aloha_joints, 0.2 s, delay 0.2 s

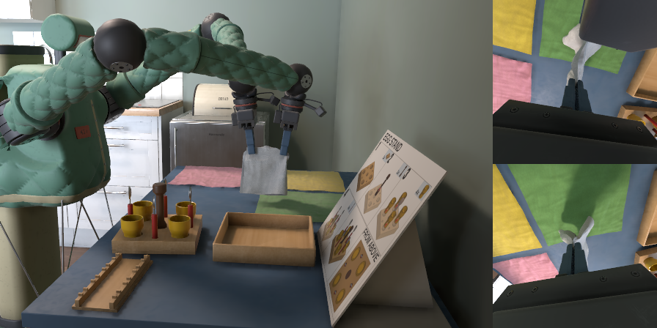R joints 118 27 -119 83 -58 85 39, 858 -127 159, -14 -2 -99, 13 -99 0, 2. L joints 126 8 -120 93 118 -67 79, 765 -139 160, 14 2 -99, 13 -99 0, 3. Torso joints 461. Base. Camera 1048 -1465 419, -21 95 -22, 97 22 2
[2.194, 0.143, -2.086, 1.621, 2.051, -1.173, 1.380, 0.03, 2.066, 0.475, -2.074, 1.453, -1.015, 1.490, 0.678, 0.02, 0.461, 0.000, 0.000, 0.000]

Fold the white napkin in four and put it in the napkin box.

[2.184, 0.136, -2.102, 1.623, 2.044, -1.152, 1.384, 0.00, 2.052, 0.473, -2.081, 1.456, -1.030, 1.468, 0.680, 0.00, 0.462, 0.000, 0.000, 0.000]
